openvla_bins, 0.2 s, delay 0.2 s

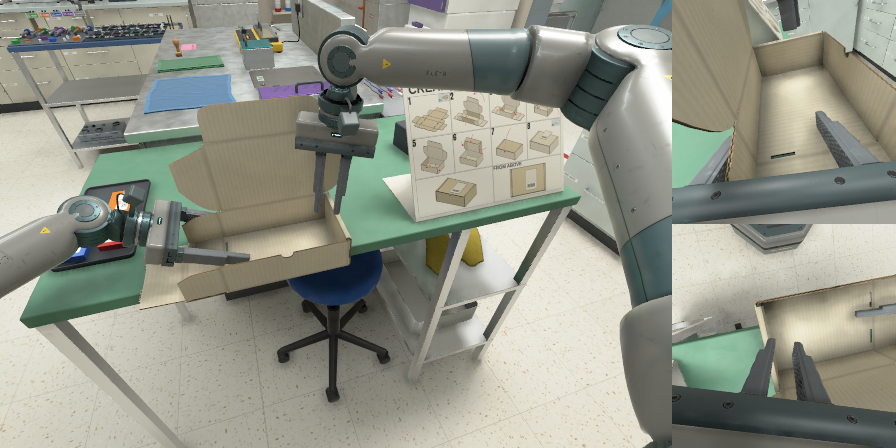R -16 -36 622, -12 77 62, -99 -11 -5, 26. L -195 35 674, 87 15 48, 27 67 -69, 90. Base. Camera 487, 0 -76 -65

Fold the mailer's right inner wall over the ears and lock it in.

119 135 124 118 148 166 93 124 121 124 128 127 129 198 128 128 128
